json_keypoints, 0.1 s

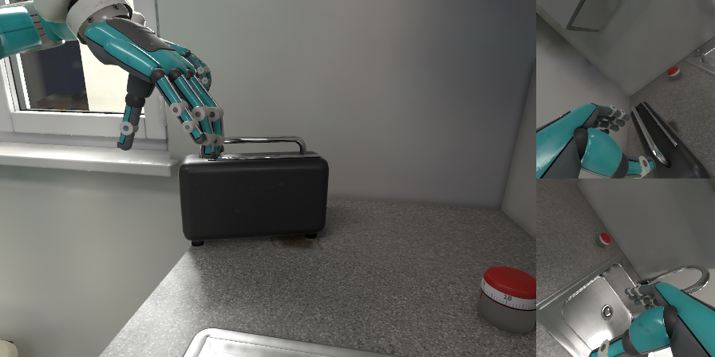R 386 32 244, 0 0 -100, 100 0 0, 63, tips 10 -8 81, 14 69 82, 3 70 83, -8 70 80, -19 69 68. L 282 307 267, 32 -7 -94, -88 -38 -28, 47, tips 10 -3 83, 14 -60 83, 3 -60 83, -8 -61 80, -19 -62 71. Camera 515 -217 300, -18 94 -30, 98 19 1
{"right": {"points": [386.6, 32.2, 363.5, 344.6, 32.1, 243.6, 428.0, 31.9, 243.4], "thumb": [9.8, -7.6, 81.3], "index": [13.9, 69.4, 82.1], "middle": [2.6, 69.8, 82.7], "ring": [-8.3, 70.1, 80.3], "little": [-18.6, 68.6, 67.6]}, "left": {"points": [243.7, 315.4, 380.0, 252.8, 294.8, 257.5, 311.8, 319.9, 275.9], "thumb": [10.1, -3.3, 82.6], "index": [13.9, -59.9, 83.2], "middle": [2.7, -60.1, 82.7], "ring": [-8.2, -61.1, 80.2], "little": [-18.7, -61.9, 71.0]}}

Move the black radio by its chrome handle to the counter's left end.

{"right": {"points": [386.3, 32.1, 363.6, 344.5, 32.1, 243.6, 427.9, 31.9, 243.5]}, "left": {"points": [241.5, 322.6, 369.0, 264.6, 297.2, 249.0, 319.1, 331.6, 271.7], "thumb": [10.2, -1.8, 82.4], "index": [13.8, -60.3, 83.1], "middle": [2.7, -60.8, 82.7], "little": [-18.6, -61.9, 71.2]}}
